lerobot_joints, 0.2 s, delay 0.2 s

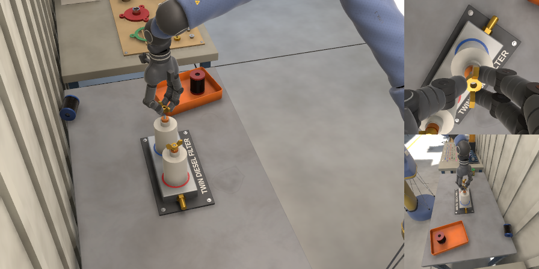R joints -15 136 -12 91 -56 43 -90, 621 -778 198, 0 0 -100, -96 -29 0, 8, tips 0 -17 176, 15 14 178, -15 13 178. Torso joints 535. Base. Camera 1035 263 1164, -33 -63 -70, -89 46 1
{"j1.pos": -15.2, "j2.pos": 135.8, "j3.pos": -11.6, "j4.pos": 91.5, "j5.pos": -56.1, "j6.pos": 43.0, "j7.pos": -90.5, "grip.pos": 5, "thumb_x.pos": 0.0, "thumb_y.pos": -16.7, "thumb_z.pos": 175.9, "index_x.pos": 15.2, "index_y.pos": 14.2, "index_z.pos": 177.6, "middle_x.pos": -15.2, "middle_y.pos": 13.0, "middle_z.pos": 177.8, "t1.pos": 534.7, "forward.pos": 0.0, "left.pos": 0.0, "turn_left.pos": 0.0}

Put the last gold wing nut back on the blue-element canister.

{"j1.pos": -15.4, "j2.pos": 135.2, "j3.pos": -11.4, "j4.pos": 91.9, "j5.pos": -56.1, "j6.pos": 42.3, "j7.pos": -90.2, "grip.pos": 0, "thumb_x.pos": 0.0, "thumb_y.pos": -4.0, "thumb_z.pos": 169.9, "index_x.pos": 15.2, "index_y.pos": 4.6, "index_z.pos": 174.0, "middle_x.pos": -15.2, "middle_y.pos": 2.6, "middle_z.pos": 174.3, "t1.pos": 534.6, "forward.pos": 0.0, "left.pos": 0.0, "turn_left.pos": 0.0}
